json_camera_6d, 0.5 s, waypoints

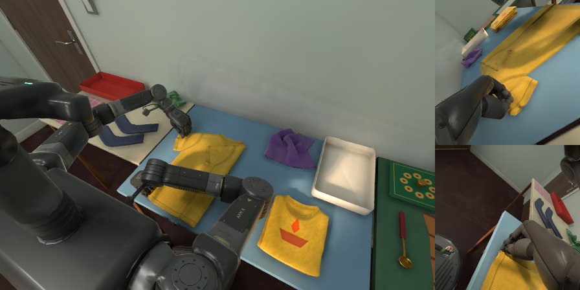R -273 187 802, 6 67 74, -86 -35 38, 0, tips 13 54 121, 21 46 124, 2 49 126, -13 47 121, -28 49 109. L -172 -48 1004, 5 67 74, -86 -36 38, 0, tips 14 -51 119, 22 -54 125, 4 -53 123, -13 -55 122, -29 -56 110. Base. Camera 725, -5 -67 -74
{"right": {"position": [-0.273, 0.187, 0.802], "rotation": [-0.510, 0.660, -0.552, -0.858, -0.348, 0.377], "gripper": 0.000, "thumb": [0.013, 0.054, 0.121], "index": [0.021, 0.046, 0.124], "middle": [0.002, 0.049, 0.126], "ring": [-0.013, 0.047, 0.121], "little": [-0.028, 0.049, 0.109]}, "left": {"position": [-0.172, -0.048, 1.004], "rotation": [-0.516, 0.654, -0.554, -0.855, -0.357, 0.376], "gripper": 0.000, "thumb": [0.014, -0.051, 0.119], "index": [0.022, -0.054, 0.125], "middle": [0.004, -0.053, 0.123], "ring": [-0.013, -0.055, 0.122], "little": [-0.029, -0.056, 0.110]}, "base": [0.000, 0.000, 0.000]}

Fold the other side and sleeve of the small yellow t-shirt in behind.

{"right": {"position": [-0.273, 0.187, 0.802], "rotation": [-0.510, 0.659, -0.553, -0.858, -0.348, 0.377], "gripper": 0.000, "thumb": [0.020, 0.084, 0.101], "index": [0.017, 0.025, 0.112], "middle": [0.005, 0.035, 0.118], "ring": [-0.013, 0.047, 0.121], "little": [-0.028, 0.049, 0.109]}, "left": {"position": [-0.175, -0.049, 1.006], "rotation": [-0.515, 0.653, -0.555, -0.856, -0.356, 0.375], "gripper": 0.031, "thumb": [0.015, -0.025, 0.124], "index": [0.021, -0.070, 0.126], "middle": [0.004, -0.070, 0.125], "ring": [-0.012, -0.070, 0.121], "little": [-0.027, -0.072, 0.110]}, "base": [0.000, 0.000, 0.000]}
